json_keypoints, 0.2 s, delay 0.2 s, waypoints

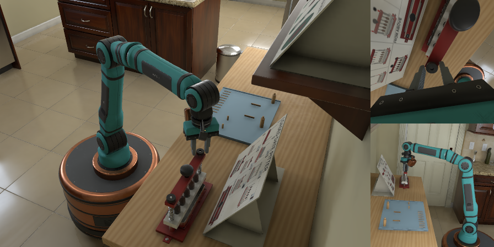R 760 -106 183, 0 0 -100, -57 -82 0, 35. Base. Camera 1278 -783 948, -52 60 -61, 75 66 1
{"arm": {"points": [759.9, -106.5, 302.8, 775.9, -83.2, 183.0, 744.6, -128.8, 182.7]}, "base": [0.0, 0.0, 0.000]}

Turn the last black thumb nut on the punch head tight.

{"arm": {"points": [760.8, -106.1, 302.9, 770.5, -87.6, 183.0, 751.4, -123.3, 182.8]}, "base": [-0.1, -0.4, 0.000]}
